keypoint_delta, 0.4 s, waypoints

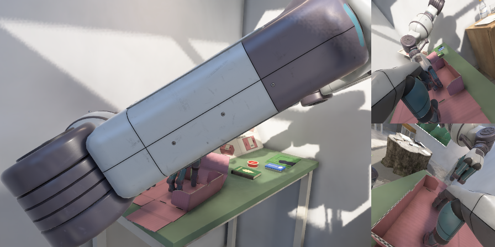R 14 445 984, 0 100 0, -57 0 -82, 80, tips 22 8 153, 30 110 154, 6 107 154. L -74 380 875, 13 98 17, -58 21 -79, 4, tips 24 -27 133, 30 -52 80, 8 -50 80. Base. Camera 1267, 1 21 98, 100 -3 0

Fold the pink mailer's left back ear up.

R500518499508496511503504504t500498500i500499500m500503501 L461539543458499441464513449t500499499i500500500m500500500 B500500500
